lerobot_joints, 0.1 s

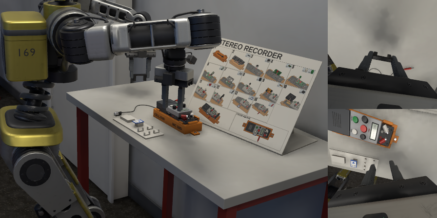R joints 100 24 -108 112 -87 74 -136, 365 -50 100, 1 0 -100, 68 -73 0, 40. L joints 102 75 -114 111 -92 78 -61, 382 361 85, 0 0 -100, 99 -11 0, 51. Torso joints 392. Base. Camera -181 -1461 615, 32 89 -33, 94 -33 4
{"right_j1.pos": 99.7, "right_j2.pos": 24.2, "right_j3.pos": -107.6, "right_j4.pos": 112.4, "right_j5.pos": -87.4, "right_j6.pos": 73.9, "right_j7.pos": -136.5, "right_grip.pos": 36, "left_j1.pos": 102.5, "left_j2.pos": 75.5, "left_j3.pos": -114.4, "left_j4.pos": 111.3, "left_j5.pos": -91.8, "left_j6.pos": 77.6, "left_j7.pos": -61.0, "left_grip.pos": 47, "t1.pos": 391.6, "forward.pos": 0.0, "left.pos": 0.0, "turn_left.pos": 0.0}

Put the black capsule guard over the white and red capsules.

{"right_j1.pos": 100.4, "right_j2.pos": 26.3, "right_j3.pos": -108.2, "right_j4.pos": 120.5, "right_j5.pos": -88.7, "right_j6.pos": 73.9, "right_j7.pos": -121.5, "right_grip.pos": 36, "left_j1.pos": 103.1, "left_j2.pos": 68.2, "left_j3.pos": -114.0, "left_j4.pos": 113.7, "left_j5.pos": -90.5, "left_j6.pos": 77.4, "left_j7.pos": -49.3, "left_grip.pos": 38, "t1.pos": 391.1, "forward.pos": -0.1, "left.pos": 0.0, "turn_left.pos": 0.0}
